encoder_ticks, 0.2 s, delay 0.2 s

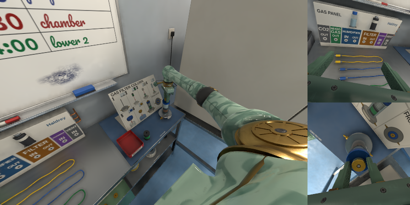R joints 64 46 -44 51 97 -114 145, 545 -494 180, 0 0 -100, 94 -35 0, 36. L joints -15 103 -48 130 94 67 128, 359 409 211, 94 -12 -31, -12 -99 0, 110. Torso joints 390. Base. Head -37 40. Camera 117 -51 657, 61 -46 -64, -60 -80 0
2772,2567,1545,2633,3155,748,3694,36,1874,3221,1500,3525,3118,2806,3509,110,390,0,0,2048,1627,2502

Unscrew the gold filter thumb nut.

2766,2570,1551,2643,3151,749,3629,24,1874,3221,1500,3525,3118,2806,3508,110,390,0,0,2048,1627,2502
